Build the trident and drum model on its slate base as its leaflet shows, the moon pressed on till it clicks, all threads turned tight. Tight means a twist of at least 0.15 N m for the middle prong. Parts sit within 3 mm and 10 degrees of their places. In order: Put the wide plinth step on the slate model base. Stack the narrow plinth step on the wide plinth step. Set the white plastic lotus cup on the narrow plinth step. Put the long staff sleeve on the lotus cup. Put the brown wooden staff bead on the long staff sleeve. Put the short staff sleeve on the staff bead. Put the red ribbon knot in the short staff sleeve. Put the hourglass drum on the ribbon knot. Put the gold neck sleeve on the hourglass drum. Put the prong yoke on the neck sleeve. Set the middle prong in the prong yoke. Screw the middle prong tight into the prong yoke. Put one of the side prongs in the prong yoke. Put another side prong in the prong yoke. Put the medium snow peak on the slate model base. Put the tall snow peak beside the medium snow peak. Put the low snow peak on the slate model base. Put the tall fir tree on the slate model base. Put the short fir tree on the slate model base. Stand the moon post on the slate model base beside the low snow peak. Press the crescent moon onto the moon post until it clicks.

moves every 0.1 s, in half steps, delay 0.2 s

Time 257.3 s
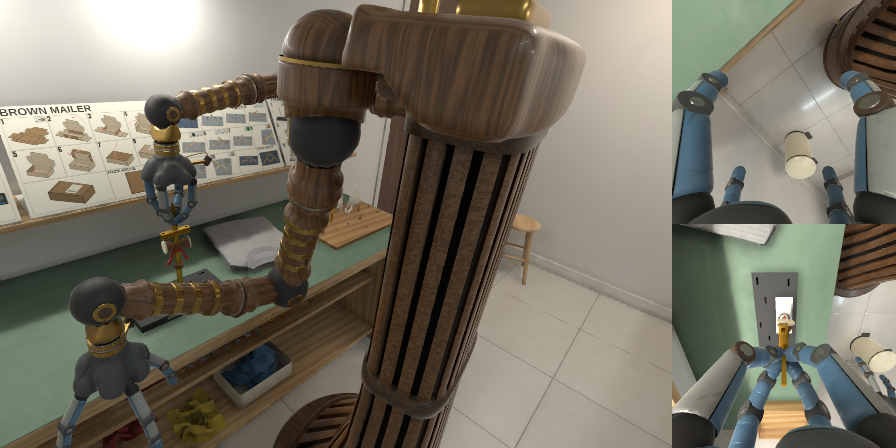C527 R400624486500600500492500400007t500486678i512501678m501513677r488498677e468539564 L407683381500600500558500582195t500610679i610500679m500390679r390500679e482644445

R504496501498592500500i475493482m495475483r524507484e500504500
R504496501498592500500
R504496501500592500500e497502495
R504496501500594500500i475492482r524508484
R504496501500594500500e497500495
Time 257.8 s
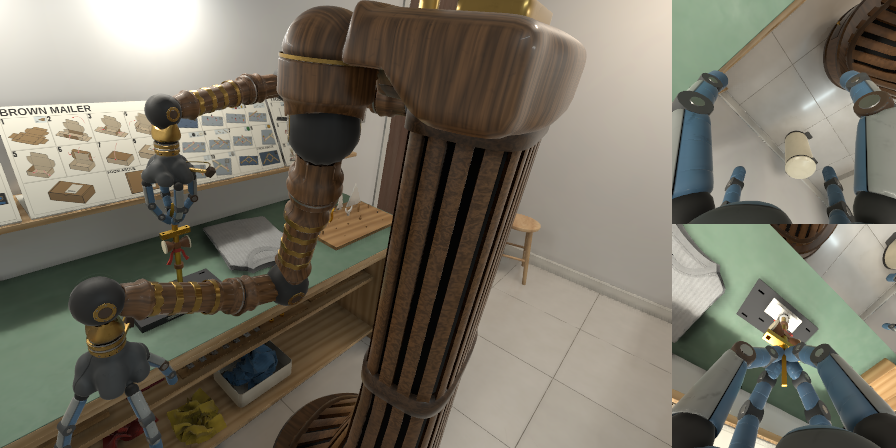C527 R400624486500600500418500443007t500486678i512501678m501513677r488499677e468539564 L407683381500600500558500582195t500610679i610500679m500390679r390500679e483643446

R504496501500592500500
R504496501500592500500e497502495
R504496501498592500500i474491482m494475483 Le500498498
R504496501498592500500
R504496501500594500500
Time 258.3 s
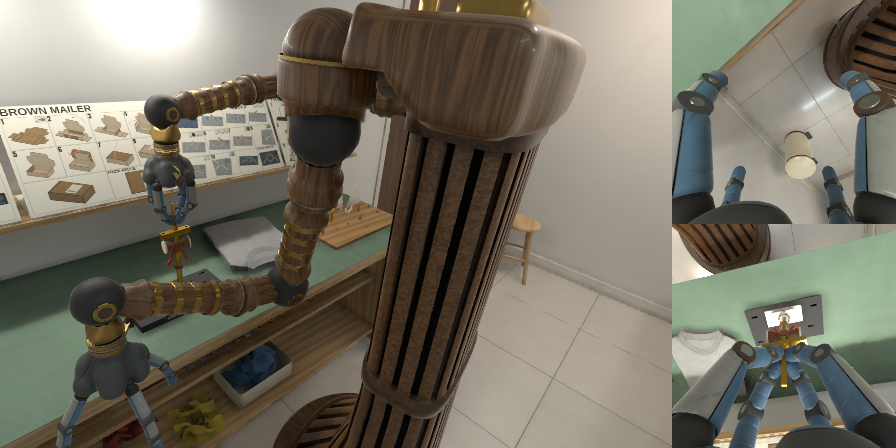C527 R400624486500600501404500528007t500486678i513501678m501513677r488499677e468539564 L407683381500600500558500582195t500610679i610500679m500390679r390500679e482644446

R504496501500594500500i474490481m493475483r523509484e497502495
R504496501500592500500
R504496501500592502500e502500502
R504496501500592502500
R504496501500592500500e497500495
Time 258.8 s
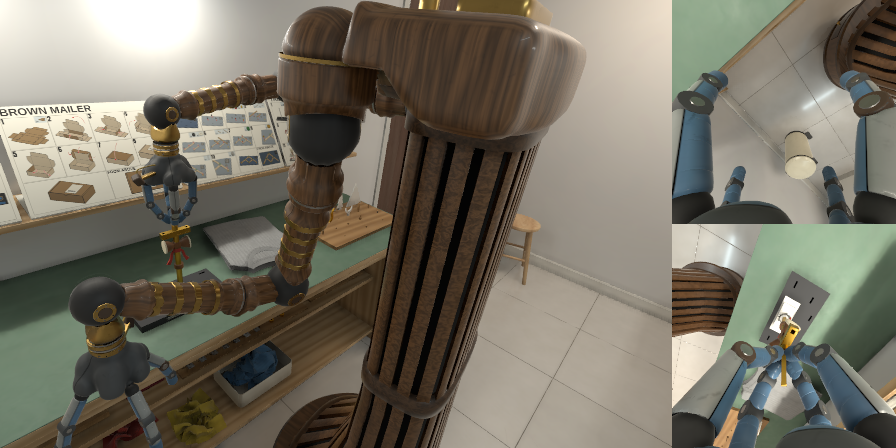C527 R400624486501600500461500592007t500486678i513501678m501513677r488499677e468540564 L407683381500600500558500582195t500610679i610500679m500390679r390500679e483643446

R504496501500586500500
R504496501500554500500t501518488i474489481m492475483r523511484
hold
R504496501500502502500t501516490i477488484m492478486r520511487
R504496501500500502500t501513493i482489488m491483490r515511491
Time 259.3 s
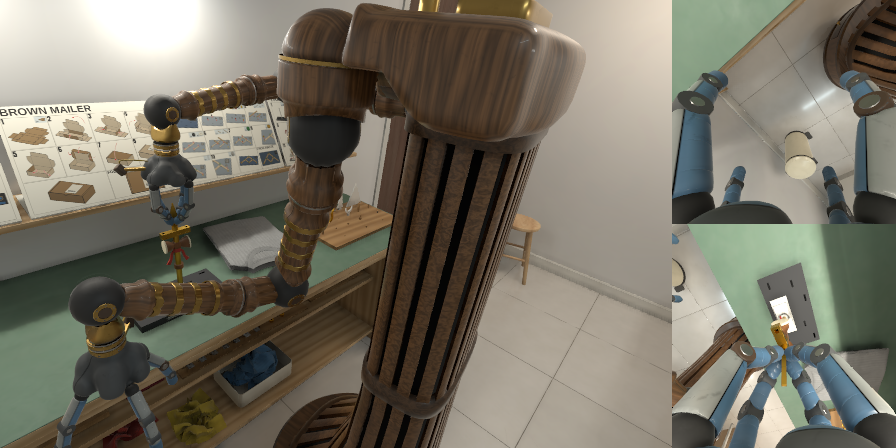C527 R400624486500600500532500595007t500486678i513501678m501513677r488499677e468540564 L407683381500600500558500582195t500610679i610500679m500390679r390500679e483644445

Rt501513492
R504496501t501510494i486496491m496487492r512504493
Rt500504498i495497498m498495498r504503498
Rt500500499i501500500m500500499r500500499
Rt500499500m500501500r499500500
Rt500499499i501499499m499502499r498501499
Rt500498500i502499500m499502500r498501500
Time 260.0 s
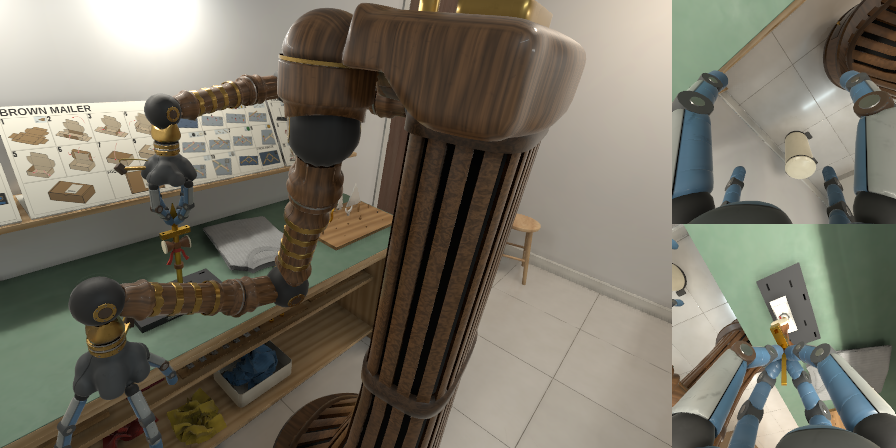C527 R400624486500600500536500593011t500484678i515501679m502514678r487498678e468540564 L407683381500600500558500582195t500610679i610500679m500390679r390500679e483644445

Rt500494500i507499500m499506500r493502500
Rt500489500i512499500m498512501r487502501
Rt500491500i510499500m499510501
Rt500496501m499506501r493501502
Ri502500501r498500501
hold
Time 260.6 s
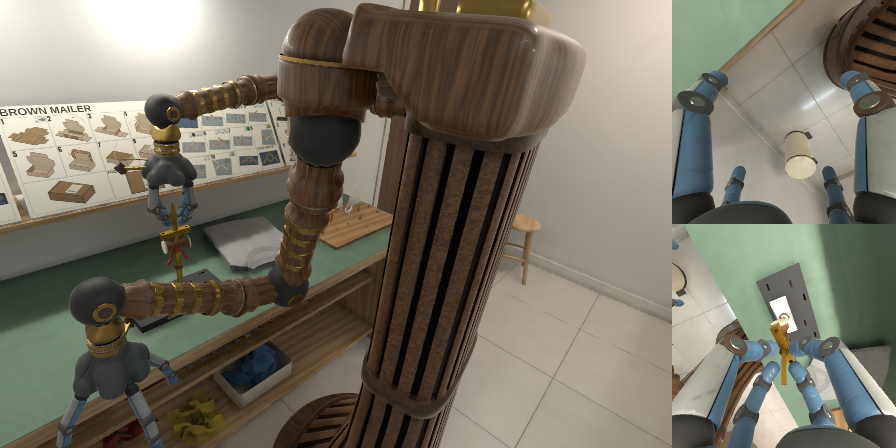C527 R400623486500600500536500593032t500474678i525500678m500525678r476500678e468540564 L407683381500600500558500582195t500610679i610500679m500390679r390500679e483644445

hold
hold
R504498501500468500500e497498495
R504498501500434500500
R504498501500416500500e497500495
R504498501500410500500
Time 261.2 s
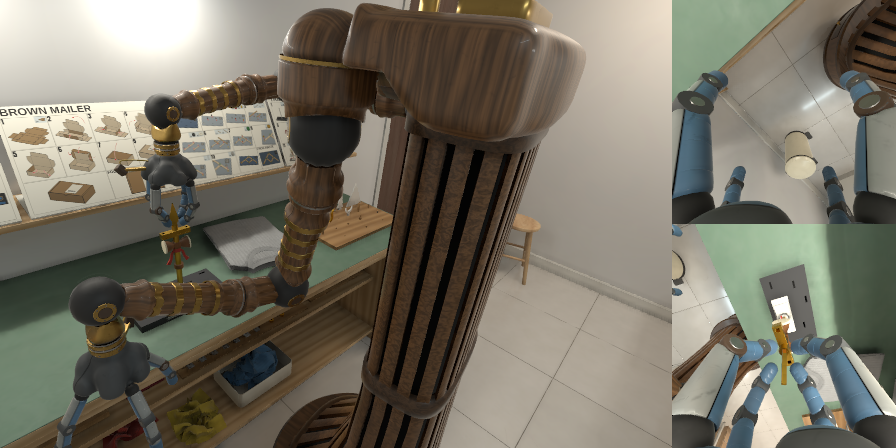C527 R400623486500600500520500598033t500473679i527500679m500526679r473500679e468540564 L407683381500600500558500582195t500610679i610500679m500390679r390500679e483644445

R502498500500408500500e497500495
R504500501500408500500 Le500494502
R504498499500406500500
R504498499500406500500
R504500501500408500500e498506498
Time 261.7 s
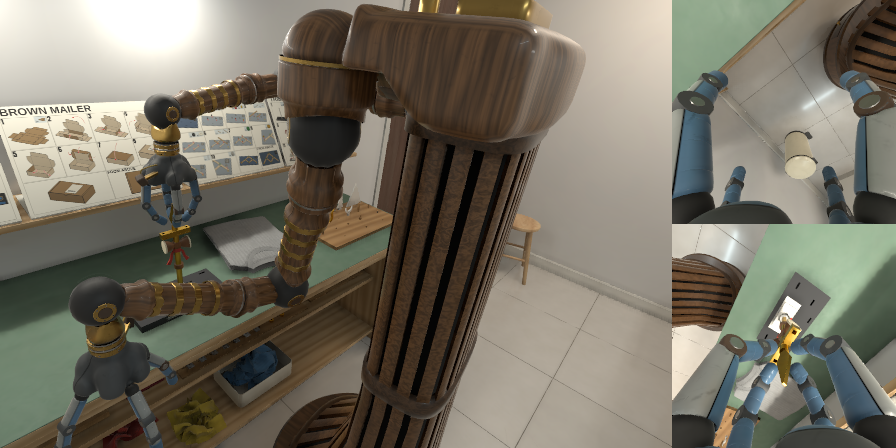C527 R400623486500600500438500579033t500473679i527500679m500526679r473500679e468539564 L407682381500600500558500582195t500610679i610500679m500390679r390500679e482644445

R502496502500408500500 Le498502498
R502496500500408500500
R504498499500408500500
R504500501500408500500e498504498
R502498500500408502500 Le500500498
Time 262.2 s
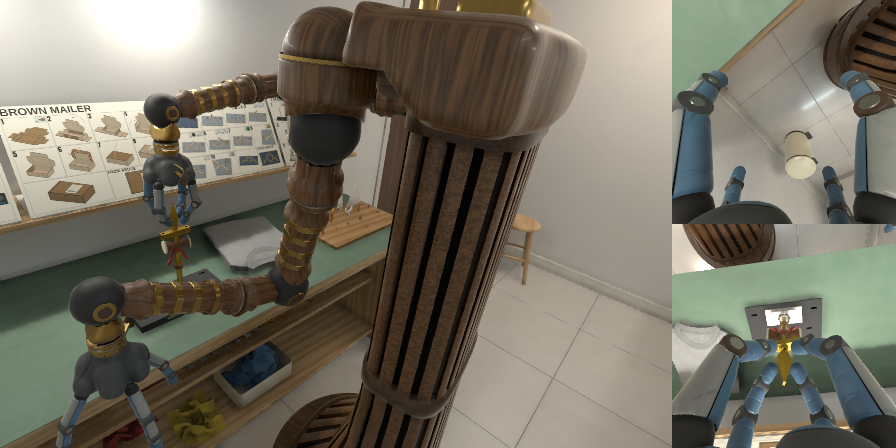C527 R400623486500600500400500502033t500473679i527500679m500526679r473500679e468539564 L407683381500600500558500582195t500610679i610500679m500390679r390500679e482643446

R502498500500408500500
R504498501500408500500
R504500501500408500500e498502498
R504498501500406500500
R504496501500406500500e497500495
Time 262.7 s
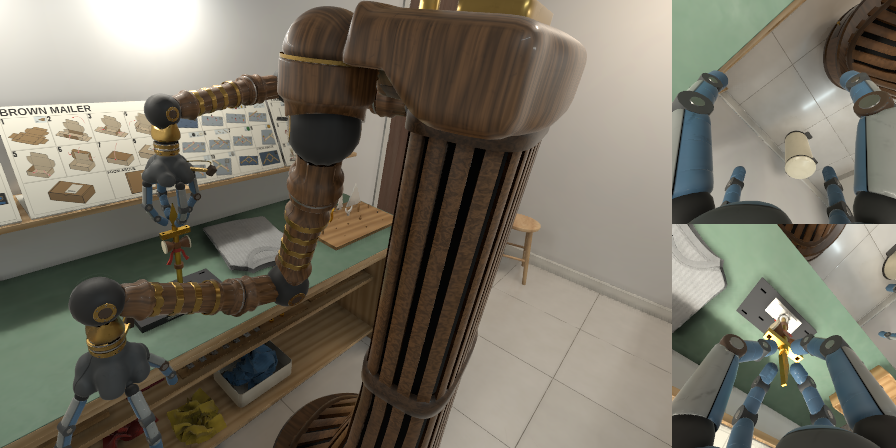C527 R400624486500600500435500424033t500473679i527500679m500526679r473500679e468540564 L407683381500600500558500582195t500610679i610500679m500390679r390500679e483643446

R504498501500408502500
R504498501500408502500e498500498
R504500501500408500500
R502498500500408500500e495500493
R504500499500408500500 Le498504498
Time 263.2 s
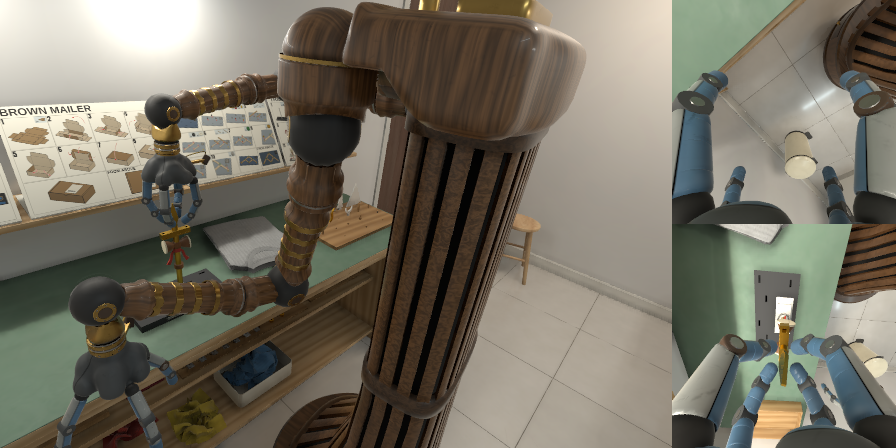C527 R400623486500600500517500402033t500473679i527500679m500526679r473500679e468539564 L407682381500600500558500582195t500610679i610500679m500390679r390500679e483643445

R504496501500408502500
R504496501500408502500
R504500501500414500500e497502495
R502498500500446500500 Le498500500
hold
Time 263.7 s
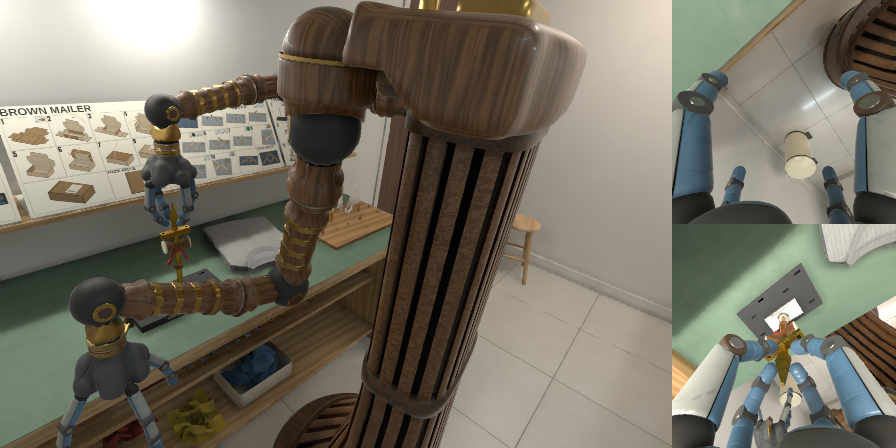C527 R400624486500600500587499450033t500473679i527500679m500526679r473500679e468540564 L407683381500600500558500582195t500610679i610500679m500390679r390500679e483643446

R504498501500498502500
hold
hold
Rt500504500i497500500m500497500r503500500
Rt500506500i495500500m500495500r505500500
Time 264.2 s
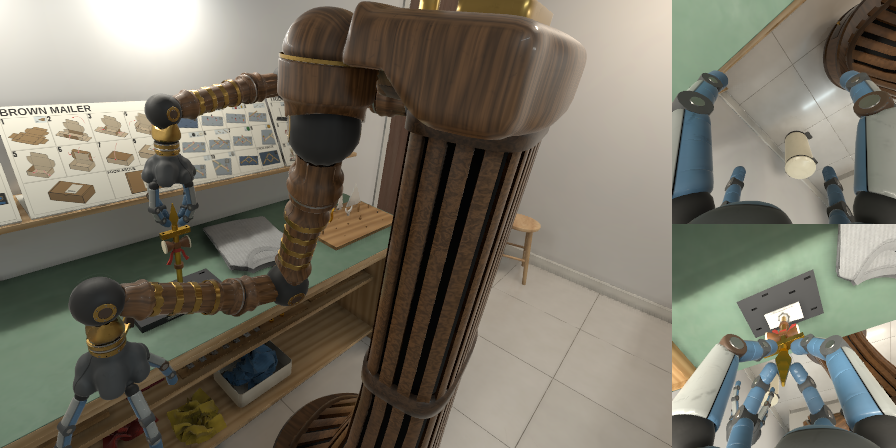C527 R400624486500600500594500465033t500473679i527500679m500526679r473500679e468538564 L407683381500600500558500582195t500610679i610500679m500390679r390500679e482643446

Rt500506500i495500500m500495500r505500500
Rt500506500i494500500m500495500r506500500
Rt500506500i494500500m500495500r506500500
Rt500506500i494500500m500495500r506500500
Rt500506500i494500500m500494500r506500500
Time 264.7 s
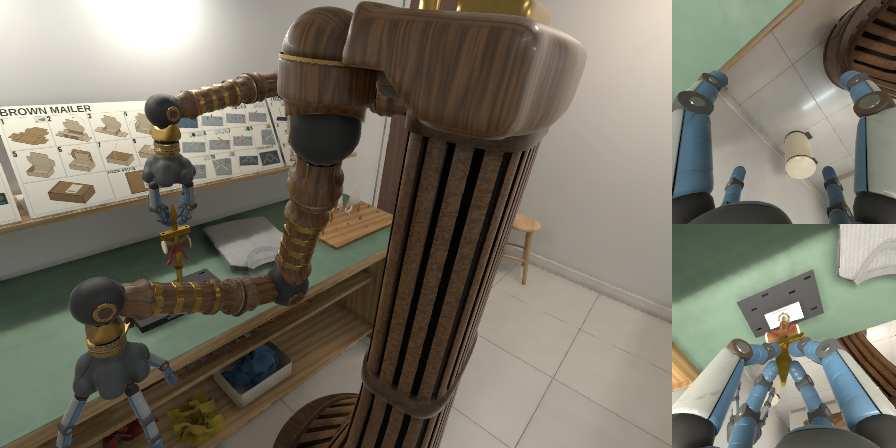C527 R400624486500600500593500464020t500481679i521500679m500521679r479500679e468538564 L407683381500600500558500582195t500610679i610500679m500390679r390500679e482643446

Rt500501499i494500499m500494499r506500499
Ri498500499m500497500r501500499
Rt500510495i488500493m500489494r513500493
Rt500518491i478500486m500479487r523500486
Rt500523486i470501480m500472480r530499480
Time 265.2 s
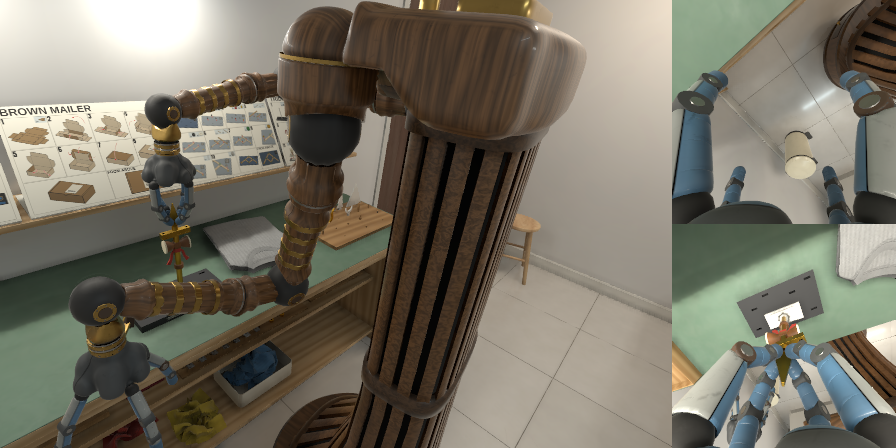C527 R400623486500600500593500464012t500484679i516500680m500516680r484500680e468538564 L407683381500600500558500582195t500610679i610500679m500390679r390500679e482643446

Ri474502482m502473481r528497481
Rt500518489i478503486m502477484r524496484
Rt500519489i477503485m502475483r526496483
Rt500520487i476503483m503474481r527495481
hold
R504496499500506500500i476504483
R504496499500532500500
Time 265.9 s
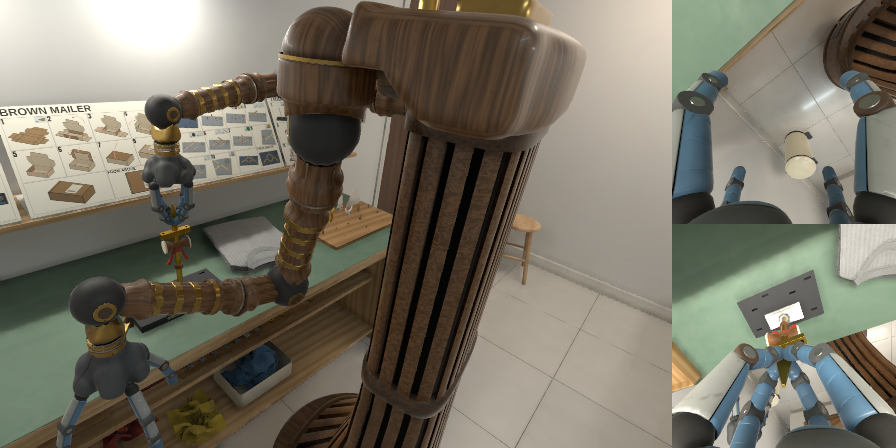C527 R400624487500600500593500464006t500488679i512498677m499513678r487502678e468538564 L407683381500600500558500582195t500610679i610500679m500390679r390500679e482643446

R504496499500564500500m503474482r527494482
R504496499500582500500e497502495
R504496499500590500500i476505484r527493482
R504496499500594500500e497502495
R504496499498594500500 Le500492500
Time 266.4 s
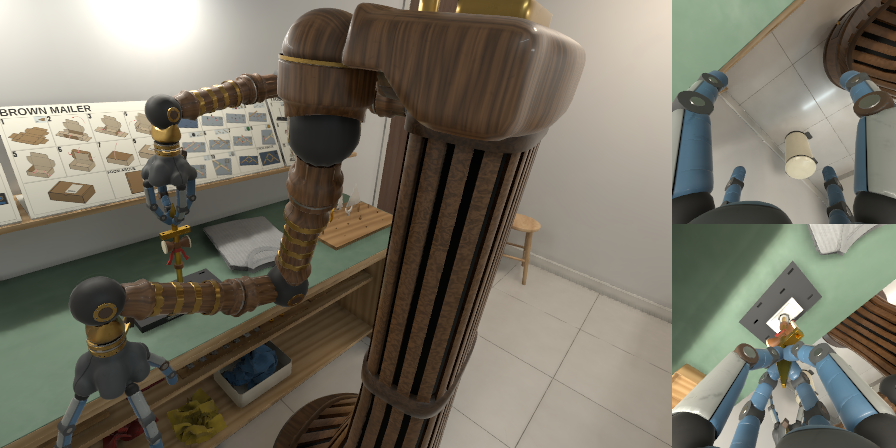C527 R400624486500600500565500424006t500488679i512498677m499513678r487502678e468539564 L407683381500600500558500582195t500610679i610500679m500390679r390500679e482643446

R504496499498594500500i476506484r527492482
R504496501500592498500
R504496501500592498500r527491481e495504493
R504496501500592500500 Le500502498
R504496501500592502500
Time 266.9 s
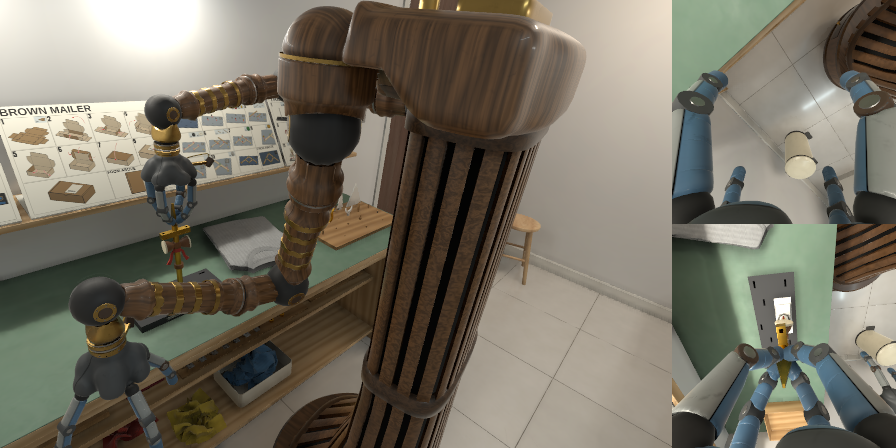C527 R400624486500600500483500402006t500488678i512499677m499513678r487502678e468539564 L407683381500600500558500582195t500610679i610500679m500390679r390500679e483643446

R504496501500594500500
R504496501498594500500t499520487i476507484m504474481r527490481e500506500
R502496500498592500500
R504496501500592500500e497502495
R504496501500594500500t499520487i476508484r527488481
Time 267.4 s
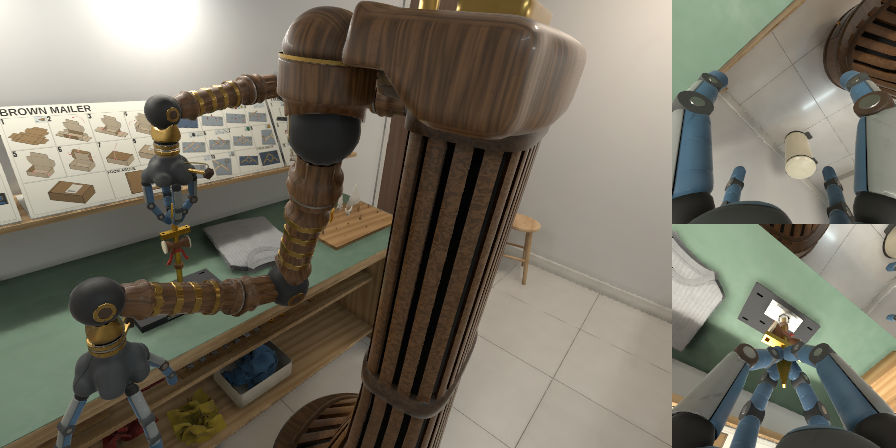C527 R400624486500600500413500451006t500488679i512499678m499513678r487502678e468539564 L407683381500600500558500582195t500610679i610500679m500390679r390500679e483643446

R504496501500594500500e498500498
R504496501500592500500
R504496501500592502500e500500500
R504496503500592502500
R504496503500592500500t499520487i477509484m505473481r527487480e498502498
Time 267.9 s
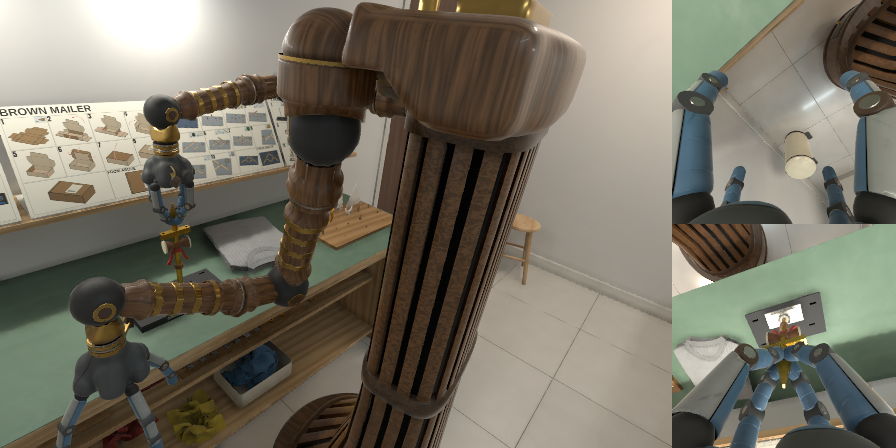C527 R400624486501600500407500536006t500488678i512499678m499513678r487502678e468540564 L407683381500600500558500582195t500610679i610500679m500390679r390500679e483643446

R504496503500594500500
R504496501500594500500e498500498
R504496501500592500500t499520487r527486481
R506496501500592500500e498500498
R506496501500592502500
